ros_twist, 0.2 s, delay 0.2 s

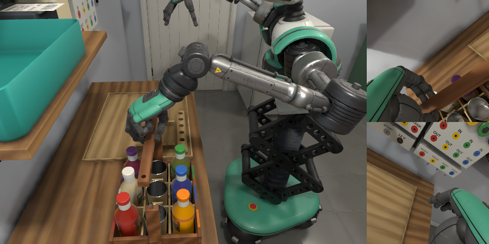R 484 -3 371, 0 0 -100, 100 0 0, 96, tips 15 -12 123, 21 106 124, 4 106 125, -13 107 122, -28 104 102. L 457 575 262, 0 0 -100, -98 -17 0, 17, tips 15 -30 124, 23 -63 125, 6 -63 125, -10 -42 56, -22 -41 51. Base. Camera 299 1026 641, 14 -80 -58, -99 -17 0

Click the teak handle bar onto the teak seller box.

right_twist: {linear: {x: 0.000, y: 0.000, z: 0.000}, angular: {x: 0.00, y: 0.00, z: 0.00}}
right_gripper: {position: 0.096}
right_thumb: {thumb_x: 0.000, thumb_y: 0.000, thumb_z: 0.000}
right_index: {index_x: 0.000, index_y: 0.000, index_z: 0.000}
right_middle: {middle_x: 0.000, middle_y: 0.000, middle_z: 0.000}
right_ring: {ring_x: 0.000, ring_y: 0.000, ring_z: 0.000}
right_little: {little_x: 0.000, little_y: 0.000, little_z: 0.000}
left_twist: {linear: {x: -0.004, y: 0.013, z: -0.012}, angular: {x: 0.00, y: 0.00, z: 0.00}}
left_gripper: {position: 0.002}
left_thumb: {thumb_x: 0.000, thumb_y: 0.000, thumb_z: 0.000}
left_index: {index_x: 0.000, index_y: 0.000, index_z: 0.000}
left_middle: {middle_x: 0.000, middle_y: 0.000, middle_z: 0.000}
left_ring: {ring_x: 0.000, ring_y: 0.000, ring_z: 0.000}
left_little: {little_x: 0.000, little_y: 0.000, little_z: 0.000}
cmd_vel: {linear: {x: 0.000, y: 0.000}, angular: {z: 0.00}}
